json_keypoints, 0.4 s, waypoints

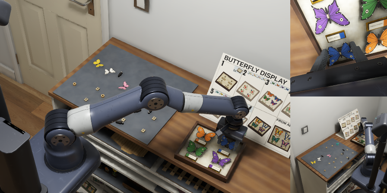R 487 -496 51, -1 0 -100, -5 100 0, 58. Base. Camera -619 -777 1443, 59 37 -72, 55 -83 3
{"arm": {"points": [487.8, -496.5, 171.2, 489.2, -535.1, 51.1, 485.0, -456.8, 51.4]}, "base": [0.0, 0.0, 0.000]}

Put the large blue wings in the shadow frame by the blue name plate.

{"arm": {"points": [488.2, -495.9, 163.1, 489.6, -533.2, 42.9, 485.5, -457.4, 43.3]}}
